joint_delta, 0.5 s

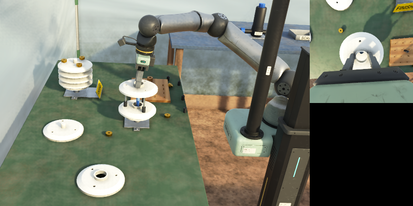R joints -45 65 92 85 -70 89 42, 42 592 179, 0 14 -99, 100 -1 0, 43. Torso joints 494. Base. Camera -1235 608 774, 88 -6 -47, -3 -100 6

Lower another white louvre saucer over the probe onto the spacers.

R500504497504496495502490 T501 B500500500
